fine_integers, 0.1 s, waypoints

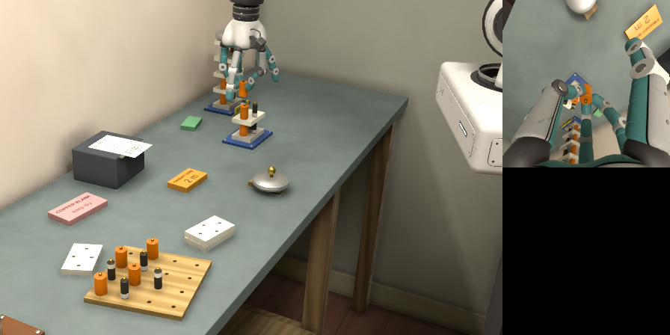R 544 -363 183, -1 1 -100, 86 -51 -1, 14, tips 0 -15 146, 89 -29 145, 8 12 146, -9 13 146, -90 -29 145. Camera 437 1116 673, 5 -90 -43, -100 -8 5
54417,-36342,18328,-27254,-15473,35,1402,0,-1495,14553,8912,-2869,14466,849,1186,14586,-905,1256,14611,-9014,-2929,14491

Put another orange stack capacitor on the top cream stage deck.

53509,-44195,18857,-26936,-16068,99,45,0,707,13057,8880,-2848,14482,-360,-605,13284,394,-632,13205,-8982,-2907,14508
